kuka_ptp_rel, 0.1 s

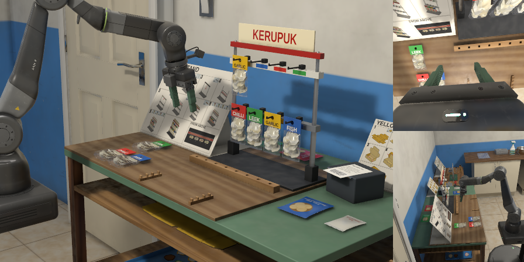R joints 22 29 73 5 67 -23, 552 -252 206, 22 0 -98, -1 -100 0, 76. Torso joints 392. Base. Camera -591 -1712 617, 61 75 -26, 78 -63 1

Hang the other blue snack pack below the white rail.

PTP_REL {A1 -1.22, A2 0.54, A3 0.83, A4 -1.72, A5 2.21, A6 1.51}
